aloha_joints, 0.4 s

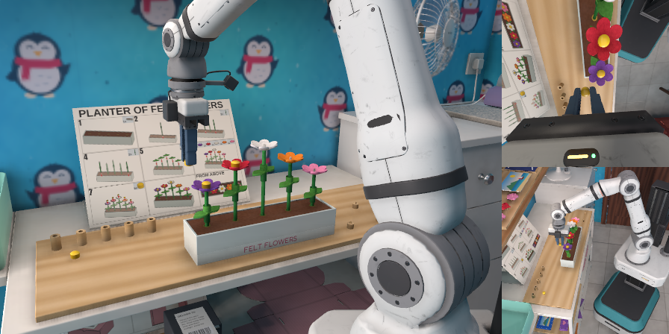R joints 50 16 103 0 61 105, 373 -378 213, 1 0 -100, -42 91 -1, 17. Torso joints 395. Base. Camera 269 420 454, -2 -95 -31, -100 2 1
[0.881, 0.276, 1.792, 0.005, 1.066, 1.826, 0.15, 0.395, 0.000, 0.000, 0.000]

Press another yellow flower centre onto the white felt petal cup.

[1.073, 0.162, 1.815, 0.000, 1.161, 1.636, 0.00, 0.395, 0.000, 0.000, 0.000]
